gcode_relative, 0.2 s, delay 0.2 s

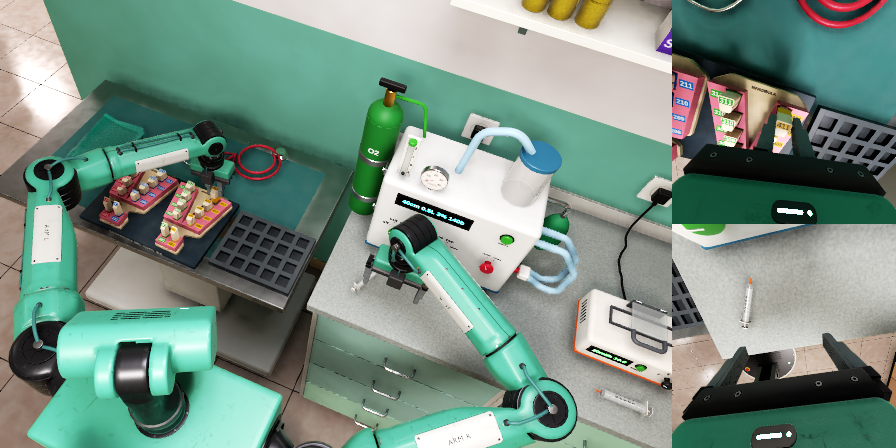R 512 -264 257, 0 0 -100, 0 -100 0, 110. L 697 301 91, -1 0 -100, 11 -99 0, 22. Camera -79 -243 1248, 57 13 -81, 36 -93 11

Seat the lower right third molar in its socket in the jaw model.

T2 G91 G1 X-0.5 Y0.5 Z-4.9 A0.0 B0.0 C0.0 S18.5
